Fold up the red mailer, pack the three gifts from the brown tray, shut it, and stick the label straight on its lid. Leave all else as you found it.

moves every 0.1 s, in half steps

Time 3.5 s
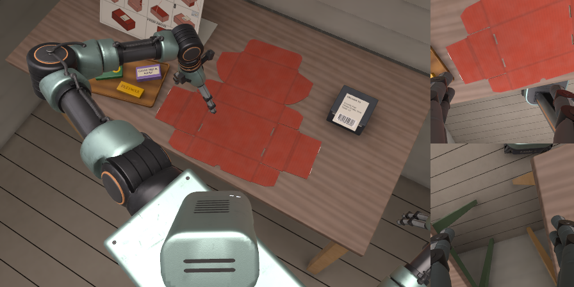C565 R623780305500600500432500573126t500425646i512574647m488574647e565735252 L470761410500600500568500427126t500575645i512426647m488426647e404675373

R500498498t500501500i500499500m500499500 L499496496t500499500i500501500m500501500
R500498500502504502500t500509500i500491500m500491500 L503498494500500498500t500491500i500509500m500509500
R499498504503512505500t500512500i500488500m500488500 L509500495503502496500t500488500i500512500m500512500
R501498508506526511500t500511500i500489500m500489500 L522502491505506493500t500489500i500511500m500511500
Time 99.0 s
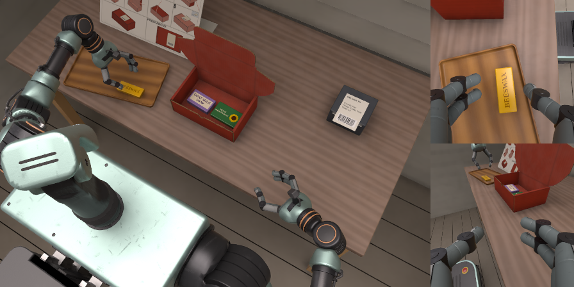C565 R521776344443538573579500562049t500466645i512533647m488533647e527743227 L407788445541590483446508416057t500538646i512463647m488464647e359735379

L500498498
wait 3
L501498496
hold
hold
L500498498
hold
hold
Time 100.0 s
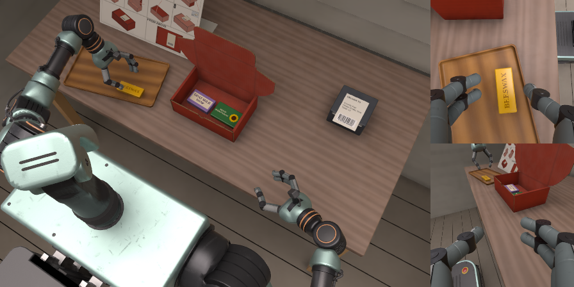C565 R521776344443538573579500562049t500466645i512533647m488533647e527743227 L408788445540590483446508416057t500538646i512463647m488464647e359735379

L500510498500498500500t500502500i500498500m500498500
L498524500
L498544502500498500500
L497556504500498500500
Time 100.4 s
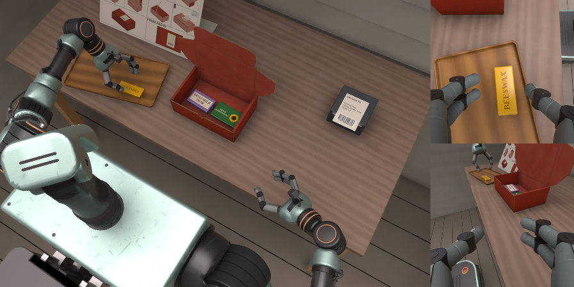C565 R521776344443538573579500562049t500466645i512533647m488533647e527743227 L407793445541590483447508415060t500539646i512462647m488462647e361737379

L500556502
L500546502
L502534502
L501524504
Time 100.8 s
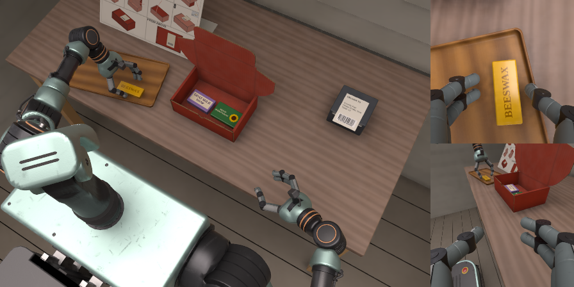C565 R521776344443538573579500562049t500466645i512533647m488533647e527743227 L408803446541590483448508415060t500539646i512462647m488462646e366739379

L502514502
hold
hold
Lt500496500i500504500m500504500
L499498496502502500500t500488500i500512500m500512500
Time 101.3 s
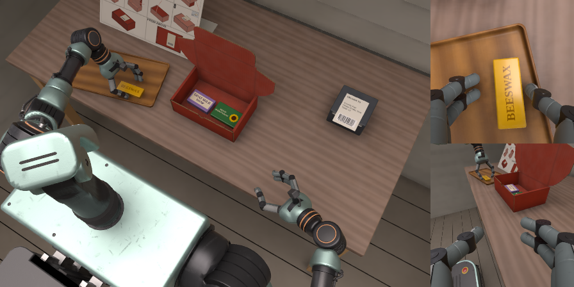C565 R521776344443538573579500562049t500466645i512533647m488533647e527743227 L408805446541590483448508415060t500539646i512462647m488462647e368740379

hold
L497498495502504498500t500488500i500512500m500512500
L499498496502506498500t500494500i500504500m500504500
L497498493504506499500t500495499i500503499m500503499
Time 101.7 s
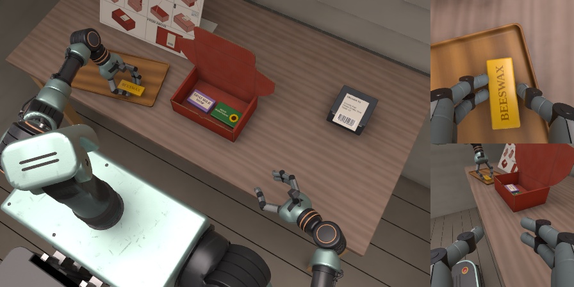C565 R521776344443538573579500562049t500466645i512533647m488533647e527743227 L407805446541590483446509416036t500527646i512474647m488474647e367740379

Lt500493498i500505499m500505499
Lt500493498i500506499m500506499
Li500506499m500507498
Lt500495499i500504500m500506499
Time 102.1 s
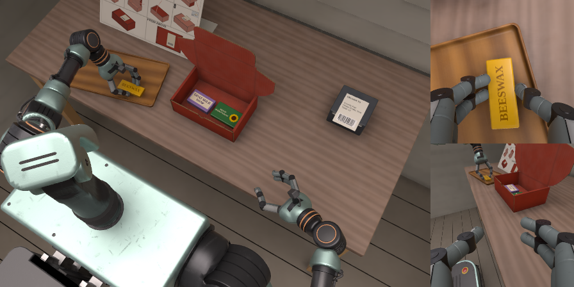C565 R521776344443538573579500562049t500466645i512533647m488533647e527743227 L407805445541590484444510418032t500525645i512476646m488475646e366740378

L500500498500502500500
L500498498
L501490496i500503499
L499480496
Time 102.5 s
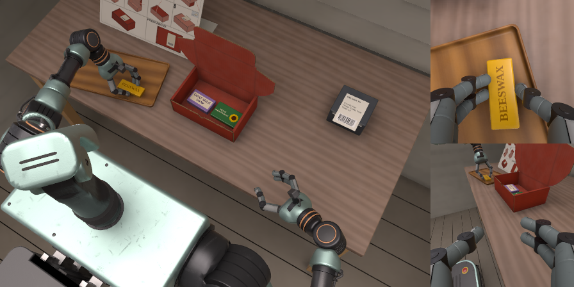C565 R521776344443538573579500562049t500466645i512533647m488533647e527743227 L407805445541590483444510418032t500525645i512477647m488475647e366740378

L498460498
L500442500
L500434500
L500438498t500493498i500504499m500507498
